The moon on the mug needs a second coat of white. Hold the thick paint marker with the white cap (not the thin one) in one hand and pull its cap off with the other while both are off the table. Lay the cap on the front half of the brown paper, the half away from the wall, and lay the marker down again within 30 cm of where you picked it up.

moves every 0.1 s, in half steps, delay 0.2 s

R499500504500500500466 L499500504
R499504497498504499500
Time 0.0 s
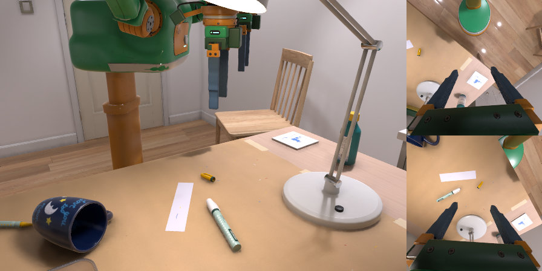C522 R508545409500600501524499597080e457483414 L529541483500600499524501597080e530494533

R498510488497510497500
R499522476494518493500
R499532463490526492500
R500536457489532489500
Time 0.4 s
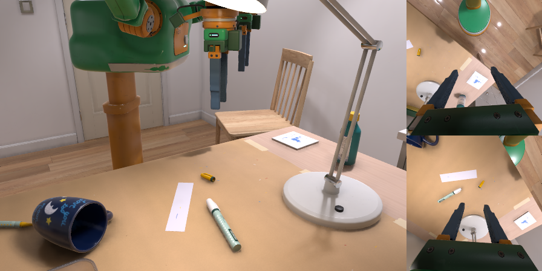C522 R508546407501600500527500596046e456483413 L529541483500600500524500597080e530494533

R499540454487536489500
R499540454487534489500
R499540454487534489500
R499542454487536489500
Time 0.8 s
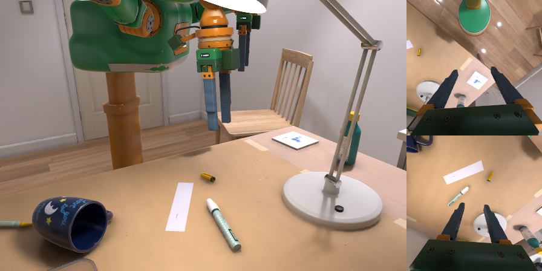C522 R508555397508599491551503586046e454488412 L529541483500600499524500597080e530494533

R499542454487536489500
R499542454487534489500
R498542456487534489500
R497542458487536489500
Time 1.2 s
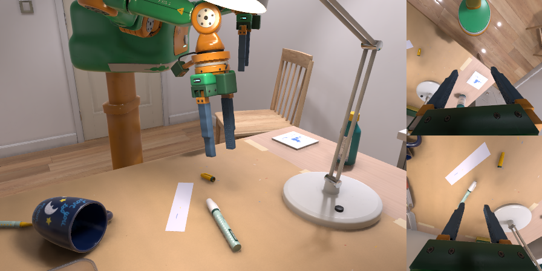C522 R509565387512597481572504570046e453493410 L529541483500600499524501597080e530494533

R499544459487536489500
R498544461487534489500
R498542467487532489500
R499536476488526491500
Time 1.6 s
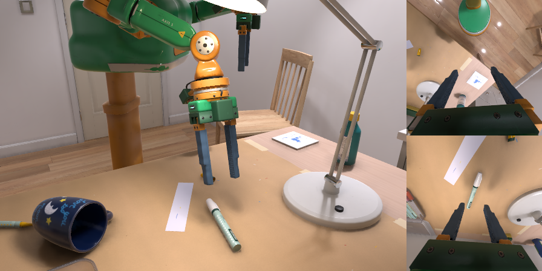C522 R509575377513595470588503548046e456496409 L529541483500600499524500597080e530494533

R500526489494516493500
R499514497496510494500
hold
R499500504500500500500
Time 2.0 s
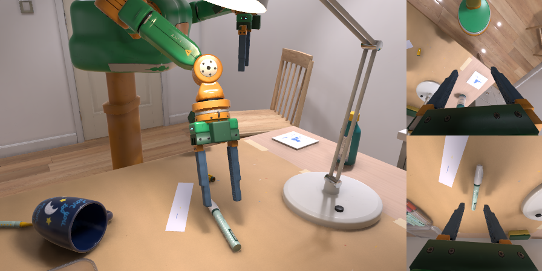C522 R509582372513592463595500533046e462497409 L529541483500600500524500597080e530494534

R499498504
hold
hold
R500508500
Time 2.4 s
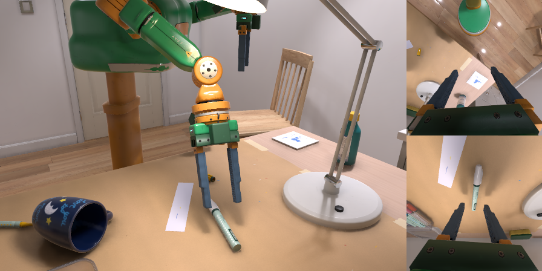C522 R509583372513592462595500532046e462498409 L529541483500600500524500597080e530494533

R501526498
R501538496
R503544499498498499486
R502544507500498500500e548510508
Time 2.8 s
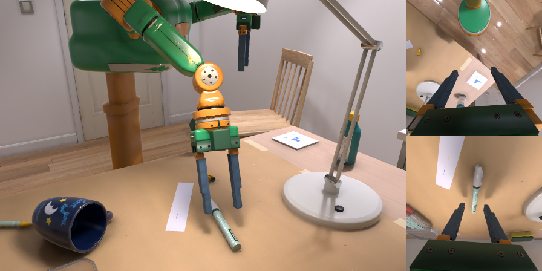C522 R509586372512592462595500531046e464498409 L529541483500600500524500597080e530494533

R499530508e567488520
R499510502e555486519
R499498497e520496508
Re506500502 L498500499
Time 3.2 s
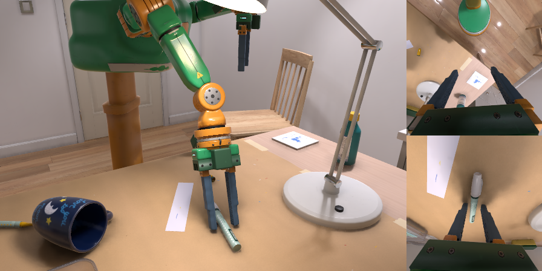C522 R510594372512592462595500532032e475499412 L529541483500600499524500597080e530494533

R497498501498500499468
R497498503498500499500
hold
hold
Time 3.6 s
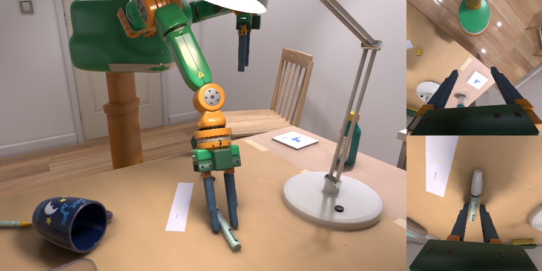C522 R510594371513592462595500532016e478498413 L529541483500600500524500597080e530494533

hold
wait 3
R498498506
R497498507
hold
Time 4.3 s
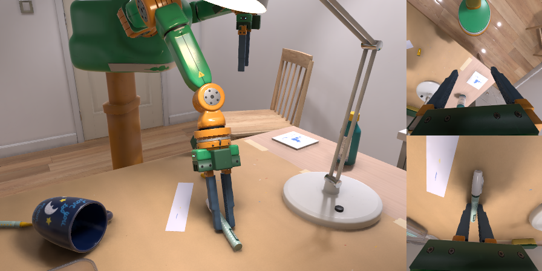C522 R510594371513592462595500532014e478498413 L529541483500600500524500597080e530494533

hold
hold
R498484506 L497506492494506498466
R501468513501500498500 L495512481489512496500
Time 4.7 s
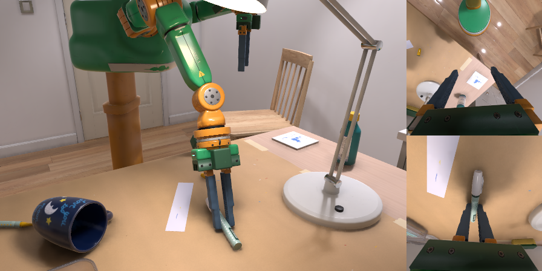C522 R510594372513592462595500532014e479498413 L529541483500600500524500597080e530494533

R509456532503498493500 L493520467485518494500
R517450550508496486500 L492528456480524492500
R525452568510494480500 L492530450476528490500
R529462580511494478500 L491530447474530490500
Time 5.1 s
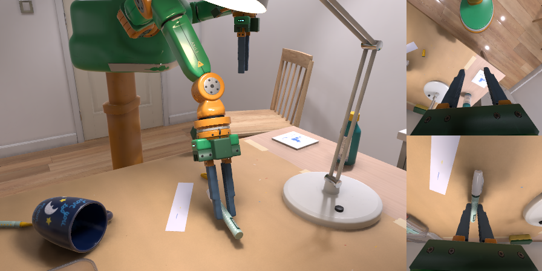C522 R511589374515592463594497533014e476492414 L529543479503600493532506595046e530496533

R531470590511494477500 L491530445474530490500
R533476592514494475500 L491530447474530490500
R536480594515494474500 L489530446474530490500
R536484594514494475500 L489532446473530492500
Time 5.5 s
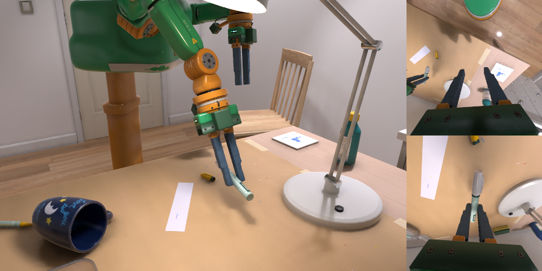C522 R517580390530591470591481536014e467485413 L527550467507597476552517584046e530501532

R538486594514492475500 L491532447473528492500
R537486592512492475500e481546488 L490530449474528490500
R533488586511494477500 L489528451474528490500
R528492576511494478500 L491528458476526490500
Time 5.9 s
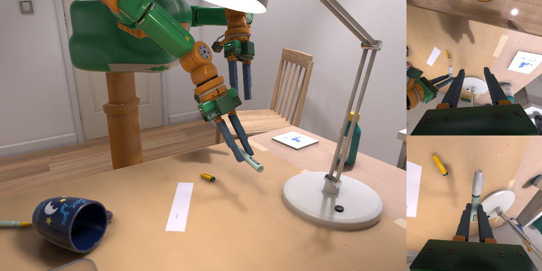C522 R524576409547586481585462537014e458492410 L526557455506590457570527566046e530508531

R521494556508494484500 L495524470481520493500
R513496537506496490500 L497516481489512496500
R506498522505498493500 L498506493494506498500
L498502499
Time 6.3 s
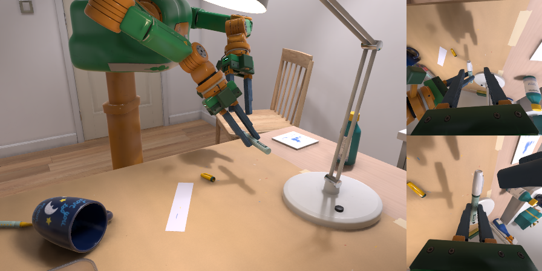C522 R530573424560579488577448537014e457499409 L524563445503582443583530548046e529515531

L499500502498500499500
hold
hold
hold
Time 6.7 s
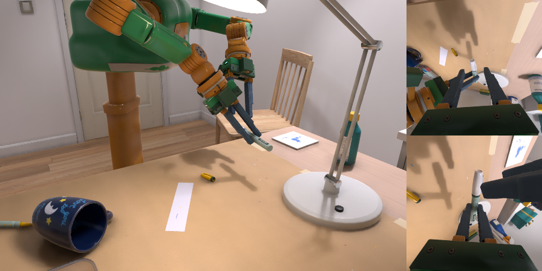C522 R531573427562578490575445536014e457500408 L524564444502581441584530545046e529516531

R498500499 L497498503
L496498505
hold
hold
L499500502
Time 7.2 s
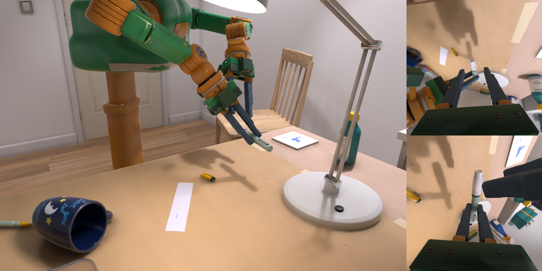C522 R531573426562578491575445536014e457501409 L524564444502581441584530545046e529516531

R499500502
L497506497
L498514488502500501500
L499522480
L497526475
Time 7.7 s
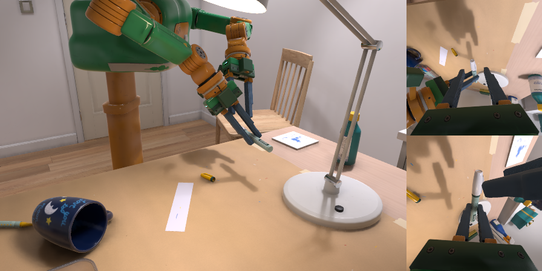C522 R531574426562578490575445536014e457500408 L524565444502581441584530545046e529517530

L497524480500500500486
L499518487
L500510496500500500500
hold
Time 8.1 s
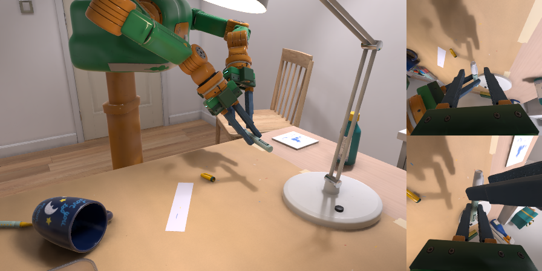C522 R531574426562578490575445536014e457500409 L524570439502582442584530545044e526519525

L497500501
L497500501500500500468
hold
hold
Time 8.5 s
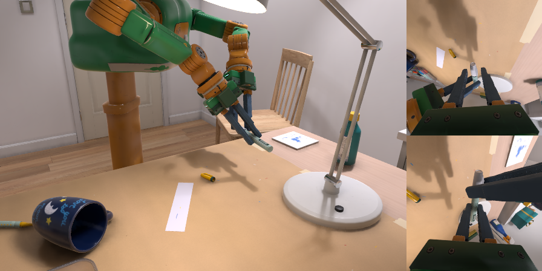C522 R531574426562578490575445536014e457500409 L524572438501582442584530545032e525520524

hold
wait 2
R499498502 L496498509
R500498500 L492498516
R500498494 L484498530
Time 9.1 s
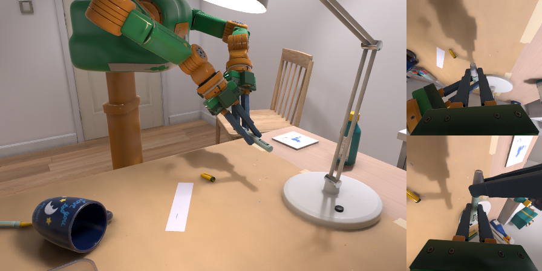C522 R531574426562578491575445536014e457500408 L524572438501582442584530545016e525520524

R503500493 L480496539
R502500494 L481498542
R501500496 L484500536
R501498498 L487500523
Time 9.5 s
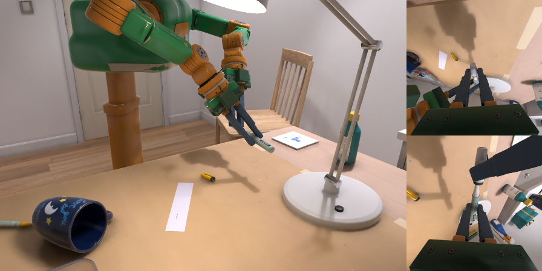C522 R532574425562578491575445536014e457500409 L521571444502581442584530545016e528520529

hold
L499500504500500500500
hold
hold
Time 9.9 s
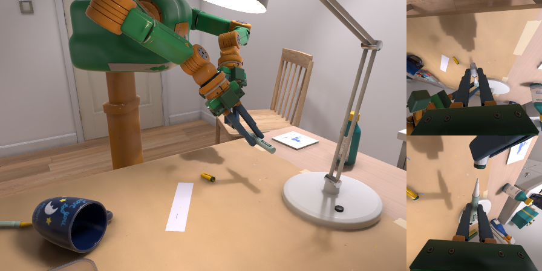C522 R532573424562578490575445536014e457500409 L519571447501582442584530545016e529520532

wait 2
R490502487495498507500 L488508497500504494500
R481506473491498512500 L477516493501508487500
R470512456488498519500 L466530489498514482500
R461518442484496524500e514460508 L463540485499518476500
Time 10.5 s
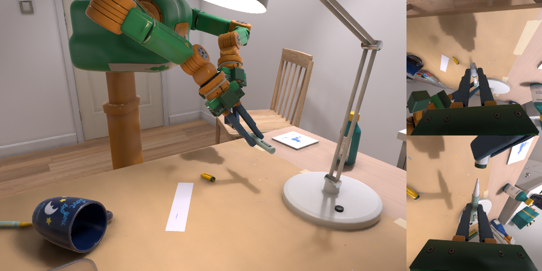C522 R531574423561579490576446537014e457500409 L519572447502582442585529544016e529520532

R456520431483494528500e523452511 L465546486499518474500
R453522428479496531500e536456512 L471546491501516477500
R456524431479496531500 L480544496501514481500
R458528436480496529500 L487540499500514483500
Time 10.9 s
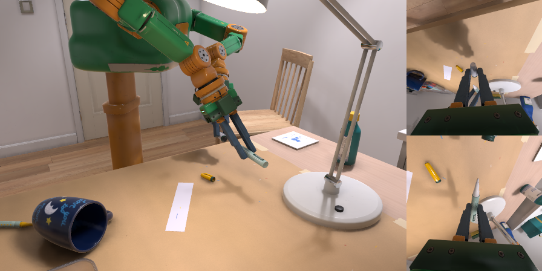C522 R524578411548586484581463545014e458493410 L512580443509581442593514534016e525524526

R464530445483496526500 L492536499499510487500
R467530453485496522500 L494530500499506491500
R472530461486496520500 L495522502
R479530470489498517500 L497516503500500500516
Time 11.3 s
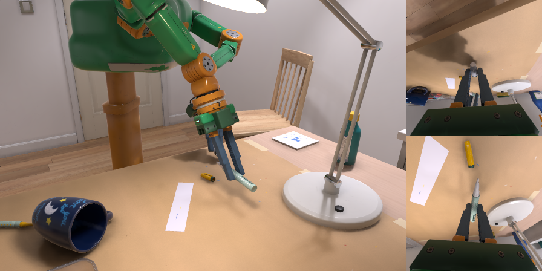C522 R516584397531591473585486551014e467489412 L509589442514580441597501525016e521528522

R486530482
R490528487
R493522495
R496514500
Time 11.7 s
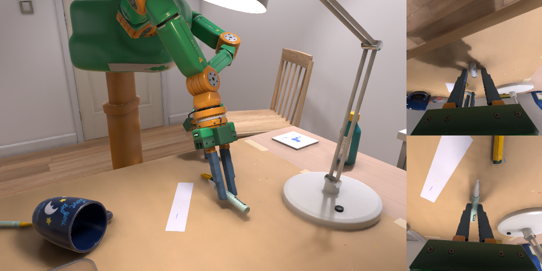C522 R513590390521592467585500553014e473492413 L509593442515579441597500524032e519530522

hold
hold
hold
L499500502
